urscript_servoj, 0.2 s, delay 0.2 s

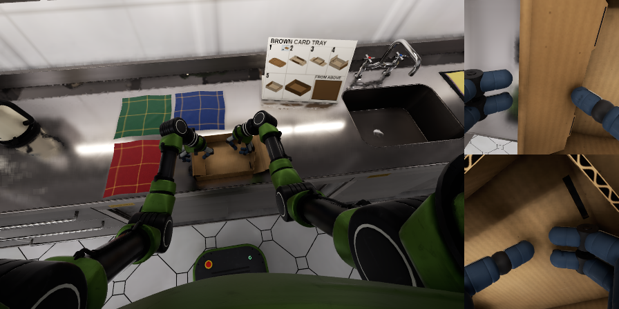R joints -1 19 66 46 -73 113, 587 -112 6, -10 16 -98, -47 -88 -9, 13, tips 0 -15 130, 12 15 131, -12 14 130. L joints -11 16 79 33 -89 102, 555 84 41, 0 12 -99, -1 -99 -12, 51, tips 0 35 132, 12 -33 132, -12 -33 132. Torso joints 785. Base. Camera 97 -10 873, 48 -7 -88, -15 -99 0
servoj([-0.0221, 0.3340, 1.1530, 0.7955, -1.2712, 1.9791]) # right
rq_move(230) # right
set_thumb([0.000, -0.015, 0.130]) # right
set_index([0.012, 0.015, 0.131]) # right
set_middle([-0.012, 0.014, 0.130]) # right
servoj([-0.1915, 0.2769, 1.3866, 0.5717, -1.5488, 1.7762]) # left
rq_move(152) # left
set_thumb([0.000, 0.035, 0.132]) # left
set_index([0.012, -0.033, 0.132]) # left
set_middle([-0.012, -0.033, 0.132]) # left
set_torso([0.785])
set_base([0.000, 0.000, 0.0000])

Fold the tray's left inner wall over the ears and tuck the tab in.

servoj([-0.0170, 0.3387, 1.1284, 0.8086, -1.2670, 1.9633]) # right
rq_move(224) # right
set_index([0.012, 0.020, 0.135]) # right
servoj([-0.1057, 0.2636, 1.3546, 0.7543, -1.5329, 1.6804]) # left
rq_move(156) # left
set_thumb([0.000, 0.032, 0.130]) # left
